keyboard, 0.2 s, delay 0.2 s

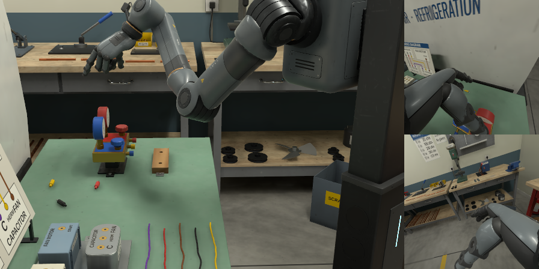R 447 383 1765, -74 64 18, 33 12 94, 96, tips 17 -13 122, 29 106 124, 6 107 125, -18 107 121. L -290 364 1524, -26 89 38, 71 -9 70, 71, tips 16 13 122, 29 -106 123, 6 -44 74, -13 -40 66. Base. Camera 671, 0 35 94, 100 0 0

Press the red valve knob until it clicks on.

L> a1 r1
